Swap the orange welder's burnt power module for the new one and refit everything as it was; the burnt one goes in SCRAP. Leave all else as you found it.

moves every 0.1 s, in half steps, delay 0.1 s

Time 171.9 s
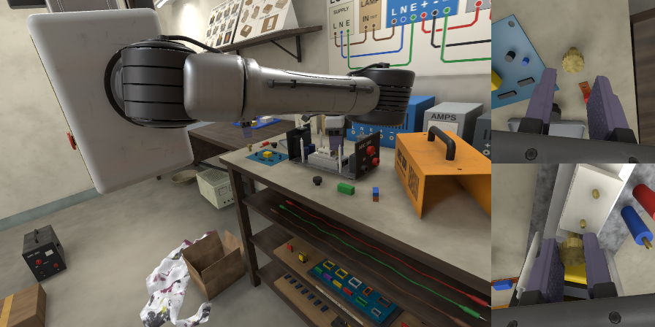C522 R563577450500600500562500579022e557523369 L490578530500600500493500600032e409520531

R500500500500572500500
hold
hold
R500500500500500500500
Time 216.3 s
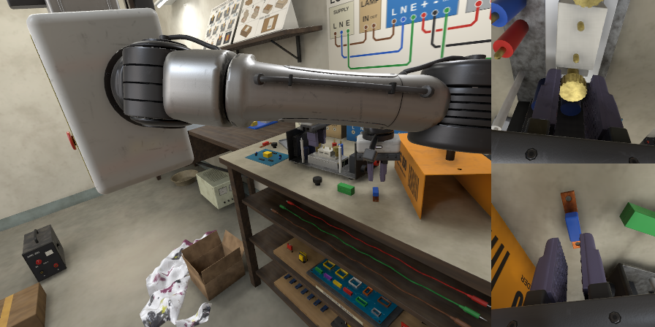C522 R573583402500600500408500540016e560521323 L551577466500600500415500447023e475530495

hold
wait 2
L500500500500548500500
L500500500500596500500
L500500500500616500500e502480506
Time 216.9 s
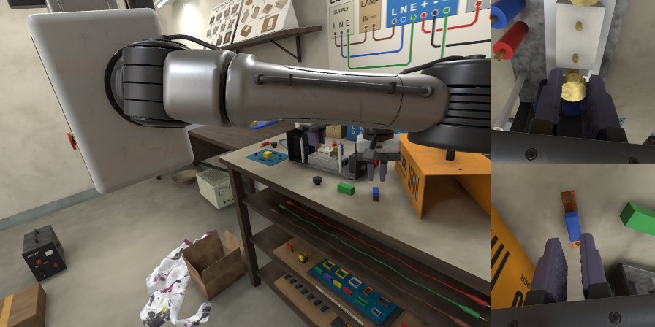C522 R573584402500600500408500540016e560521323 L551577466500600500405500468022e475529496

L500500500500618500500
L500500500500618500500
L500500500502618499500
L500500500502618499500e501486504
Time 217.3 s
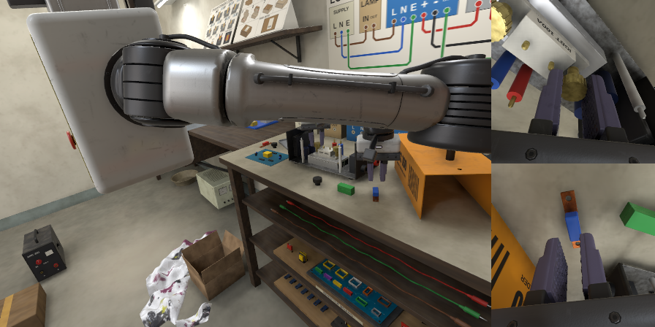C522 R573584402500600500408500540016e560521323 L551577466500600500413500550022e476526496

L500500500500618500500
L500500500501618502500
L500500500501620502500e506482501
L500500500500618500500
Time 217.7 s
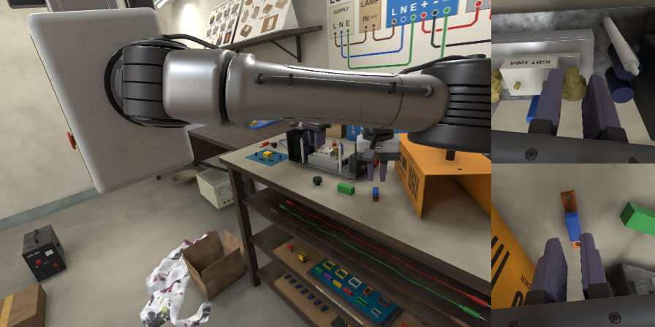C522 R573584402500600500408500540016e560521323 L551577466500600500471500596022e476524497

L500500500502618499500
L500500500502618499500
L500500500502618499500e501490502
L500500500502618499500
